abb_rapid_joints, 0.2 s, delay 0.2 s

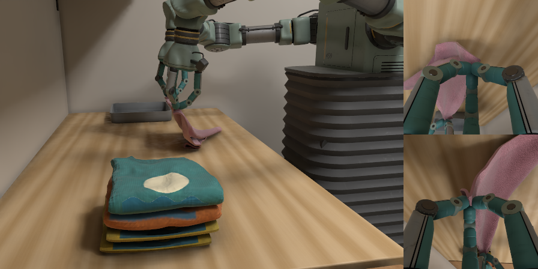R joints 84 20 -71 81 119 -119 -40, 592 -77 137, 12 11 -99, -74 67 -2, 2, tips 0 -11 144, 9 5 143, -7 2 142. L joints 108 26 -112 83 -98 82 79, 594 126 136, 13 -10 -99, 66 76 1, 1, tips 0 8 143, 7 -2 143, -9 -3 143. Torso joints 263. Base. Camera 705 1041 289, -18 -95 -24, -98 18 0
T_ROB_R: MoveAbsJ [84.1,20.1,-70.8,80.7,119.0,-119.5,-39.7], vmax, fine, tool0;
T_ROB_R: g_MoveTo 2.2;
T_ROB_R: Set_thumb [0.0,-10.6,143.7];
T_ROB_R: Set_index [8.5,5.1,142.8];
T_ROB_R: Set_middle [-6.6,1.8,141.6];
T_ROB_L: MoveAbsJ [107.6,25.6,-112.3,83.0,-98.2,81.7,78.8], vmax, fine, tool0;
T_ROB_L: g_MoveTo 0.6;
T_ROB_L: Set_thumb [0.0,8.3,142.9];
T_ROB_L: Set_index [6.6,-2.1,142.6];
T_ROB_L: Set_middle [-9.2,-3.1,143.1];
Set_torso [263.2];
Set_base [0.0,0.0,0.0];

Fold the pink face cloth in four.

T_ROB_R: MoveAbsJ [85.9,21.7,-71.6,85.4,120.9,-119.6,-36.1], vmax, fine, tool0;
T_ROB_R: g_MoveTo 13.1;
T_ROB_R: Set_thumb [0.0,8.3,132.1];
T_ROB_R: Set_index [-15.3,-9.0,124.3];
T_ROB_R: Set_middle [14.9,-9.0,123.8];
T_ROB_L: MoveAbsJ [110.1,27.3,-111.7,87.8,-98.8,82.2,81.6], vmax, fine, tool0;
T_ROB_L: g_MoveTo 15.8;
T_ROB_L: Set_thumb [0.0,-9.2,131.1];
T_ROB_L: Set_index [-16.8,9.5,124.0];
T_ROB_L: Set_middle [16.2,9.5,123.5];
Set_base [-0.1,0.0,0.0];
